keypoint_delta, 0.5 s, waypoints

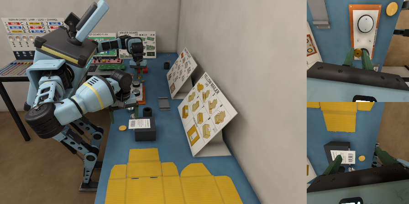R -132 532 665, -1 100 -1, -94 -1 -33, 102. L -98 549 1169, 2 100 0, -99 2 16, 23. Base. Camera 700, 0 55 84, 100 -1 0

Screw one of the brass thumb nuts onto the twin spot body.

R500500500 L501532495520500496474501503 B500500500
